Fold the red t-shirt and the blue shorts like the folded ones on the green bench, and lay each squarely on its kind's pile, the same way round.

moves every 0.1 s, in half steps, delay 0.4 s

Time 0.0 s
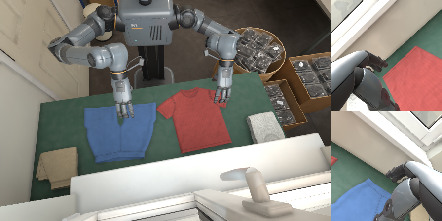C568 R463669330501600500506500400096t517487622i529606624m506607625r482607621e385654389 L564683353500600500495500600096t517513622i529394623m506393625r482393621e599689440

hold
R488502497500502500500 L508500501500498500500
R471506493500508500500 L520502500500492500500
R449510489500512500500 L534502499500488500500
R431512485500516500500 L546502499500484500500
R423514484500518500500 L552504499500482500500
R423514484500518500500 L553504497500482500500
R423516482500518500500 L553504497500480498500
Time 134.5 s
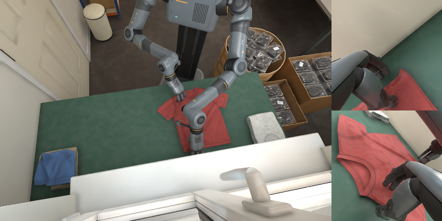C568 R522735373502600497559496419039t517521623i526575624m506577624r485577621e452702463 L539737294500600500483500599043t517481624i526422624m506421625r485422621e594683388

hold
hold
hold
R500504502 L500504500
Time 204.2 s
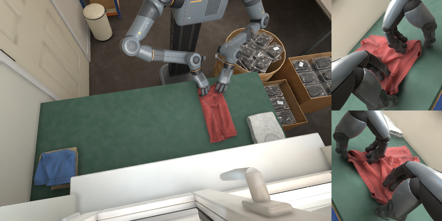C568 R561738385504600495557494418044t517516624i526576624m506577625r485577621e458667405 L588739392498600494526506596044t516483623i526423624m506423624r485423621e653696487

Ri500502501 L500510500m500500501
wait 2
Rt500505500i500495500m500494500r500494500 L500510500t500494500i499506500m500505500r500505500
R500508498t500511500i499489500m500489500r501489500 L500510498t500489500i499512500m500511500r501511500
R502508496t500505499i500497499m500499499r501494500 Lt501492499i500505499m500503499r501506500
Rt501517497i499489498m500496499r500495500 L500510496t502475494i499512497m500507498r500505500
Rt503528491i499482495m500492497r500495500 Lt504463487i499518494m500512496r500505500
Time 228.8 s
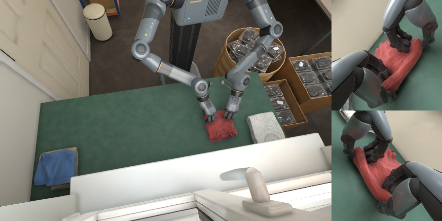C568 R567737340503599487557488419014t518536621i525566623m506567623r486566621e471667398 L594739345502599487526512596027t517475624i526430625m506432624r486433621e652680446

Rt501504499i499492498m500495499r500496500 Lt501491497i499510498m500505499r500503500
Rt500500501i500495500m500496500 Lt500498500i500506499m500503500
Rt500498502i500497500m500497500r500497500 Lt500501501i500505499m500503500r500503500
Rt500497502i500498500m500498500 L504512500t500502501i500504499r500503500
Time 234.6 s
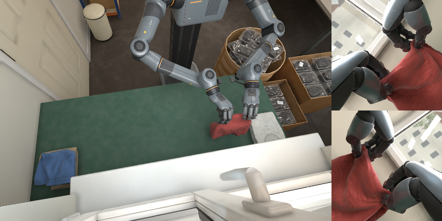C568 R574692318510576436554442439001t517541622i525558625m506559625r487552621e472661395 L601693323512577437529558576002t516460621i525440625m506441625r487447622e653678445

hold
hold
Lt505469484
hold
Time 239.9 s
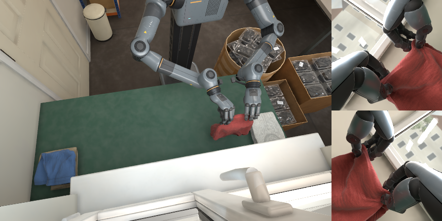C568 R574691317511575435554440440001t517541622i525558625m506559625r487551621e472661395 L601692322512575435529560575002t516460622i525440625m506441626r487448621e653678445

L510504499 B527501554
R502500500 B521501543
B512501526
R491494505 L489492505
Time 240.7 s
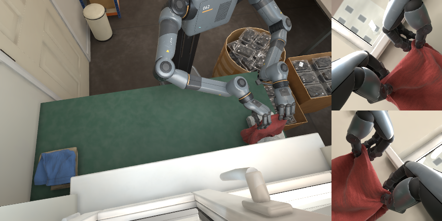C568 R616691313524575438565441453001t517541622i525558625m506559625r487551621e499661368 L642692324525575439513560579002t516460622i525440625m506441626r487448621e666678455

hold
hold
hold
hold
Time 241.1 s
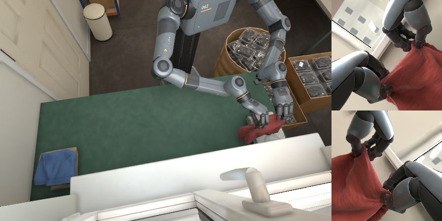C568 R614691313524575438565441452001t517541622i525558625m506559625r487551621e498661368 L640692323525575439514559579002t516460622i525440625m506441626r487448621e665678454

hold
hold
hold
hold
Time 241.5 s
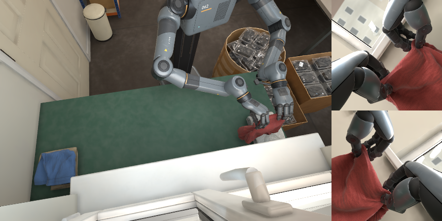C568 R614691313524575438565440452001t517541622i525558625m506559625r487551621e498661368 L640692323525575439514560579002t516460622i525440625m506441626r487448621e665678454

hold
hold
hold
hold
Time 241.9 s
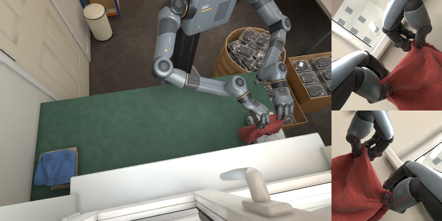C568 R614691313524575438565440452001t517541622i525558625m506559625r487551621e498661368 L640692323525575439514560579002t516460622i525440625m506441626r487448621e665678454

R502500500 L502498500
R510498499496502500500 L510498497496502500500
R520496498492502497500 L521496494492504497500
R531496495488504495500 L529496489490504497500
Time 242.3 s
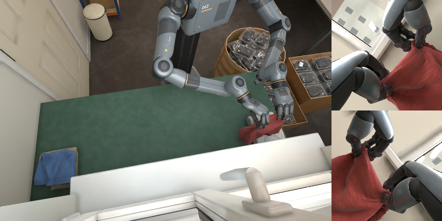C568 R614691313524575438565440453001t517541622i525558625m506559625r487551621e498661368 L640692323525575439514560579002t516460622i525440625m506441626r487448621e665678454

R537496494486506495500 L535496487486506497500
R537496494486506495500 L538498486484506494500
R535496491484504494500t505531484 L536496485484506494500
R533498491484504494500 L532498485486506495500
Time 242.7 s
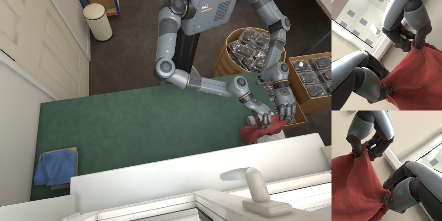C568 R618690312524571434563437454001t517541622i525559625m506559625r487551621e502664368 L644691322525572435516563576002t516460622i525440625m506441626r487448621e665679455

R531500491486506495500i498478490 L530500485486506495500
R527500491486506495500 L528500485484506496500
R525500490484506494500m500485493 L526500484484506496500m500515493
R523500490484504494500 L524498484484506494500
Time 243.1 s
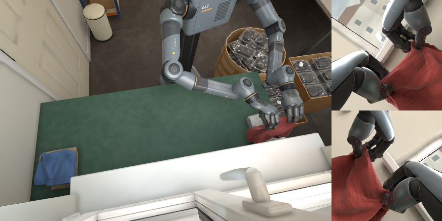C568 R626689310524563426558430459001t517541622i525559625m506559625r487551621e512668369 L652690318524563426522570568002t516459622i525440625m506441626r487448621e661685456

R521502490484504496500 L522502484484506494500
R519502490484504496500 L522506484484504496500
R519502490484504496500 L520508484484504496500
R517504488484504496500 L518506484484506496500
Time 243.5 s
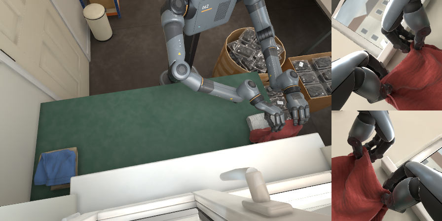C568 R632689307522554419553423464001t517541622i525559625m506559626r487551621e520670371 L657690314523553419528576558002t516459622i525440625m506441626r487448621e650694453

R515504487484504496500 L516506483484504496500
R513506487484506496500 L516506483486504497500
R511504487484504496500 L512504485486504497500r500502500
R509504491488502497500 L507502489488504497500
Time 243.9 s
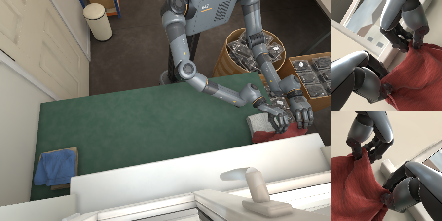C568 R636690304521543412550418472001t517542622i525559625m506560626r487551621e528671373 L662691310520543412533582547002t516459622i525440625m506441626r487448621e637697446

R505502494492502497500 L505504490492502499500
R502500498 L503500494496500500500r500501499
L500500500
hold
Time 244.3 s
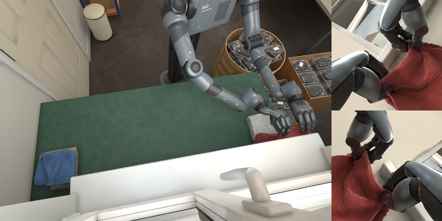C568 R639691301519533407548414479001t516542622i525559625m506560626r487551621e535672376 L665692307518533407536585538002t516459621i525439625m506441626r487449622e633694440

hold
L500498500
hold
hold
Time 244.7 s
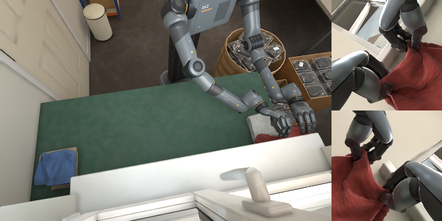C568 R639691301518531407547414481001t516542622i525559625m506560626r487551621e536672377 L665692306518531407536586536002t516459621i525439625m506441626r487449621e632693438

hold
hold
hold
hold
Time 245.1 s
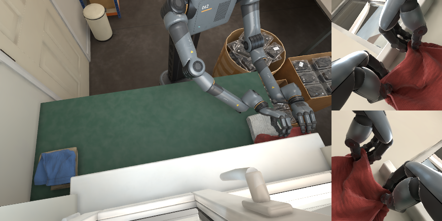C568 R639691301518531407547414480001t516542622i525559625m506560626r487551621e536672377 L665692306519531407536586536002t516459621i525439625m506441626r487449621e632693438

hold
hold
hold
hold
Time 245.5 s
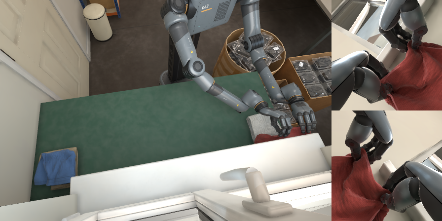C568 R639691301518531407547414480001t516542622i525559625m506560626r487551621e536672377 L665692306519531407536586536002t516459621i525439625m506441626r487449621e632693438

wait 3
R498506498 L500506498
R499514494502502500500 L500512496502502500500
R499520494506502501500 L501518494506502503500
R498524496508500503500 L502524496508500503500
R496528498510500503500 L502526500510500501500
R496526502510500501500 L502526502510500501500
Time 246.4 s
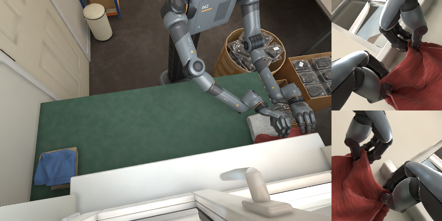C568 R639692300518532407547414480001t516542622i525559625m506560626r487551621e537672377 L665693306518532407536586537002t516459621i525439625m506441626r487449621e633693438

R495518508510500501500 L501520508510500501500
R497512514510500503500e486500495 L498514516510500503500
R494508523510500503500 L496506524508500503500
R493504531508500501500 L497502530508500501500e511522535
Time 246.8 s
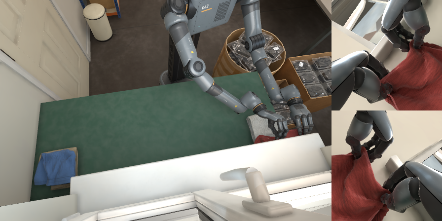C568 R638698300517539409548416474001t516542622i525559625m506560626r487551621e537674378 L665699305517539409535584542002t516459621i525439625m506441626r487449621e634692438

R493504531508502501500 L495504532510500501500
R495504530510500503500 L495504532510500501500
R495508528512500503500 L495504530510502503500
R495506528510500501500t505531483 L497506528510502503500
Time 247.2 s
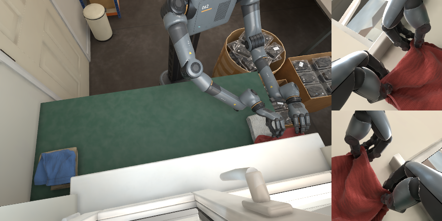C568 R637701305517545412549419468001t516542622i525559625m506560626r487551621e533675377 L665701310517545412534581548002t516459622i525440625m506441626r487449621e636696444

R495506528510500501500 L495506526510500501500
R495508526510500503500 L495506526510500501500
R496510524510502503500 L495510526510500503500
R496514524510502501500 L496512524510500503500
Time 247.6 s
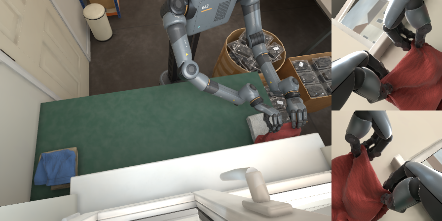C568 R636702311516552416551423462001t516541622i525559625m506559626r487551621e529677377 L664703317516552416533577554002t516459622i525440625m506441626r487449621e642699453

R498514524510500501500 L498516522510500501500
R496516520510500503500 L498516520510500501500
R496514516508500503500e494500499 L497512514508500503500
R497510512506500501500 L499510510506502503500
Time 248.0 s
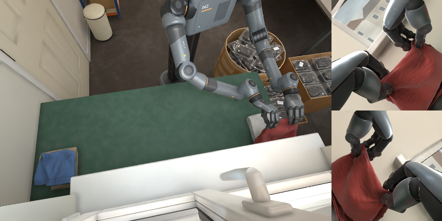C568 R635705317515559420551427456001t516541622i525559625m506559626r487551621e527679378 L662705322515559421531573560002t516459622i525440625m506441626r487449621e649698460

hold
L500500502
hold
hold
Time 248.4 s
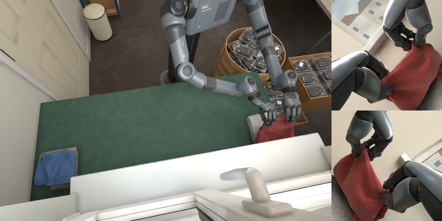C568 R634708321514563424552430451001t516541622i525559625m506559626r487551621e526680378 L662709326514564424530570565002t516459622i525440625m506441626r487449621e654696464

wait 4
R500500502504500500500 L500498502504500500500
R500500504508500501500 L498498504508500501500
R499500506512500503500 L498496504510500501500
R499500508514500503500 L499500506512498501500
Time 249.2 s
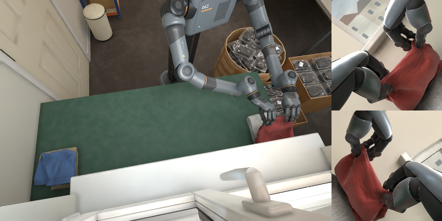C568 R634708321514564424552430451001t516541622i525559625m506559626r487551621e526680378 L662709326514564424531570565002t516459622i525440625m506441626r487449621e654696464

R497500508514500501500 L497500508514500501500t505469484
R497502510514500501500 L499502510516500502500
R497504510514500503500 L497502510514500503500
R499504510514500503500 L499504510514500503500
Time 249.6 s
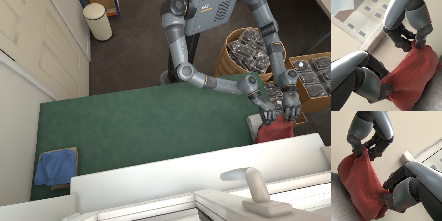C568 R634708322513570430554435446001t516541622i525558625m506559626r487551621e525680378 L661709327513570429530565570002t516459622i525440625m506441626r487449621e662688465

R499504510516500504500 L497506510516500502500
R497504512516500504500i498478490 L501506510516500502500
R497508512514500501500 L499508512514500503500t506468483
R497510512514500501500 L499510512514500503500
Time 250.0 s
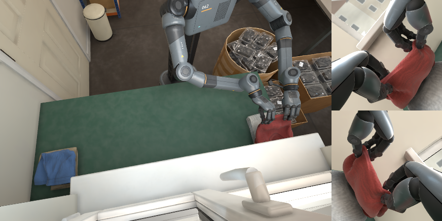C568 R634710324512577438555442439001t516541622i525558625m506559626r487551621e524681378 L661710329512577437528558577002t516460622i525440625m506441626r487449621e671675464

R497514514514500503500 L499512512514500501500
R497516514512500503500 L497516514514500501500m500515493
R499520514512500503500e500500500 L497520514514500503500
R499520512512500503500 L499520512512500503500
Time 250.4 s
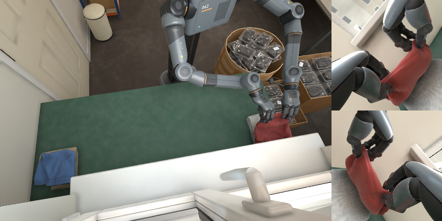C568 R633711327511584447556451433001t516541622i524558625m506559626r487551621e524681378 L661713332511584446527549583002t516460622i525440625m506441626r487449621e676662462

R499520508510500501500 L499520508508500501500i498523490
R497522506506500501500 L497520506506500501500
R498522504 L497522506r500501500
R499520506 L500522504
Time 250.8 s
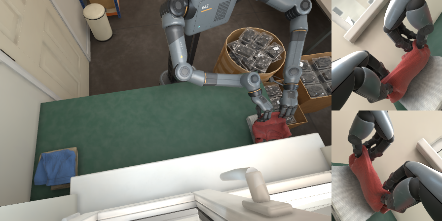C568 R633716330509589455557458429001t516541622i524558625m506559626r487551621e524682379 L660717335509589455526542587002t516460622i525440625m506442626r487449621e678655460

R500516504 L502518504
R500512502 L500512502
R498508500
hold
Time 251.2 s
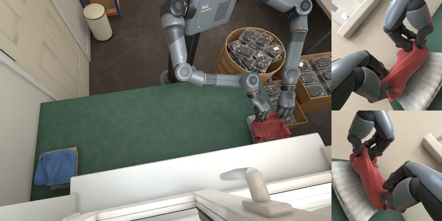C568 R633721331509590457557460428001t516541622i524558625m506559626r487551621e524683380 L660722337509590457526539588002t516460622i525440625m506442626r487449621e677657459

hold
hold
hold
hold
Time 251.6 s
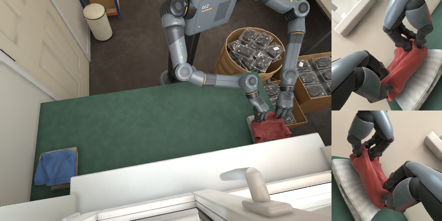C568 R633723332509590457557460428001t516541622i524558625m506559626r487551621e524684380 L660723337509590457526540588002t516460622i525440625m506442626r487449621e677658460

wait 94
R500502502498502500500 L500504500496502500500
R500506502494502499500 L500508502494502499500
R500510504490500499500 L498512504490502499500
R500512504488500497500 L500510502488502497500
R498512504486502497500 L500514504486502497500
R500514504486502497500 L500514502486500499500
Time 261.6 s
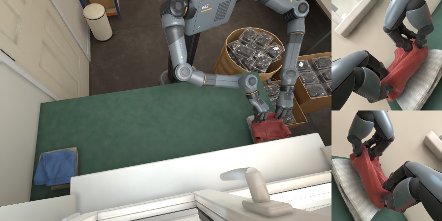C568 R633723332508589456557459428001t516541622i524558625m506559626r487551621e524684381 L660724337509589455527541587002t516460622i525440625m506442626r487449621e676662461

R500514504486500497500 L500516504486500499500
R500512502488500499500 L502512504488500497500
R500510502490500499500 L502512504490498497500
R500506500492500499500 L502508502492498499500
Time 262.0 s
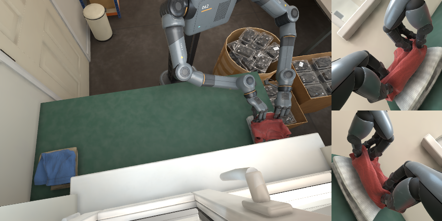C568 R632725332510584447555451432001t516541622i524558625m506559626r487551621e524687383 L659726337509584447529549583002t516460622i525440625m506442626r487449621e671677467

L502506502496500500500
hold
L500500498
hold
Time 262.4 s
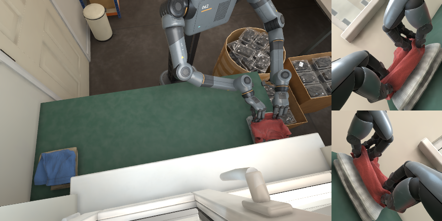C568 R633727333511579440554445437001t516541622i524558625m506559626r487551621e525688384 L660728338511579440529555579002t516460622i525440625m506442626r487449621e663689471

hold
hold
R498500500
hold
R498502498
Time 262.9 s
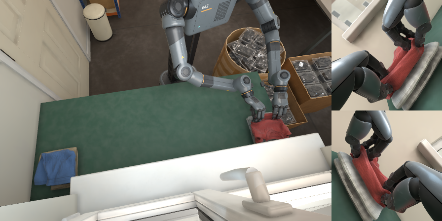C568 R632727333511579440554445437001t516541622i524558625m506559626r487551621e525688384 L660729338511579439529556578002t516460622i525440625m506442626r487449621e663690471

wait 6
R500500502502500498500t505527486i498482492m500488494r500502500 L500500500502500500500t505472486i498520491m500512494r500498500
Rt502506497i500497498m500501498r499509500 L500498502504500500500t502493496i500505497m500499497r499491501
R498500504506498501500t500481502i501515500m500516499r498526501 L498498502506500503500t500518502i501487500m500488499r498474501
R498500504510498503500t500472502i502519500r498527500e495494493 L500500502508500503500t500527502i502481500m500483499r497472500
